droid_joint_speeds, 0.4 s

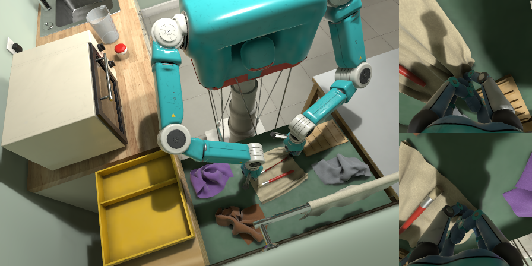R joints 60 27 -93 86 63 -64 -111, 385 -104 768, 0 0 -100, -99 -16 0, 0, tips 0 -4 121, -17 0 78, 0 8 122, 11 0 101. L joints 30 20 -61 95 35 -90 79, 333 97 768, 1 1 -100, -97 -22 -1, 0, tips 0 3 120, -18 0 77, 0 -9 123, 11 0 98. Torso joints 539. Base. Camera 670 -264 1773, -48 0 -88, 25 96 -14

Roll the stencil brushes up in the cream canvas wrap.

[0.01, 0.01, 0.00, 0.03, 0.00, -0.01, 0.01, 1.00, 0.000, 0.003, -0.005, 0.000, 0.000, 0.000, 0.000, 0.000, 0.000, 0.000, 0.000, 0.000, 0.00, 0.01, 0.00, 0.02, 0.00, -0.01, 0.00, 1.00, 0.000, -0.001, -0.003, 0.000, 0.000, 0.000, 0.000, 0.000, 0.000, 0.000, 0.000, 0.000, 0.000, 0.000, 0.000, 0.000]
